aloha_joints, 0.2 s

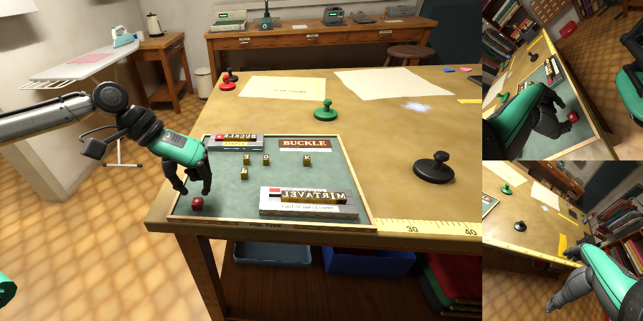R joints 142 84 -85 102 93 -101 19, 414 -418 343, 0 0 -100, 100 0 0, 96, tips 15 -12 123, 21 106 124, 4 106 125, -13 107 122, -28 104 102. L joints 89 94 -80 120 118 -63 -50, 396 292 62, 0 -1 -100, -36 93 -1, 16, tips 15 -25 124, 15 -68 126, 6 -43 74, -10 -40 66, -22 -39 60. Torso joints 219. Base. Head 26 31. Camera 148 40 400, 69 38 -62, 43 -90 -7
[1.545, 1.638, -1.393, 2.090, 2.068, -1.102, -0.869, 0.16, 0.015, -0.025, 0.124, 0.015, -0.068, 0.126, 0.006, -0.043, 0.074, -0.010, -0.040, 0.066, -0.022, -0.039, 0.060, 2.485, 1.461, -1.489, 1.780, 1.625, -1.759, 0.324, 1.00, 0.015, -0.012, 0.123, 0.021, 0.106, 0.124, 0.004, 0.106, 0.125, -0.013, 0.107, 0.122, -0.028, 0.104, 0.102, 0.219, 0.000, 0.000, 0.000, 0.452, 0.536]

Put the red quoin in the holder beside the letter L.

[1.531, 1.658, -1.401, 2.105, 2.046, -1.075, -0.846, 0.16, 0.015, -0.025, 0.124, 0.015, -0.068, 0.126, 0.006, -0.044, 0.074, -0.010, -0.040, 0.066, -0.021, -0.039, 0.060, 2.486, 1.461, -1.489, 1.780, 1.624, -1.759, 0.324, 1.00, 0.015, -0.012, 0.123, 0.021, 0.106, 0.124, 0.004, 0.106, 0.125, -0.013, 0.107, 0.122, -0.028, 0.104, 0.102, 0.218, 0.000, 0.000, 0.000, 0.452, 0.536]
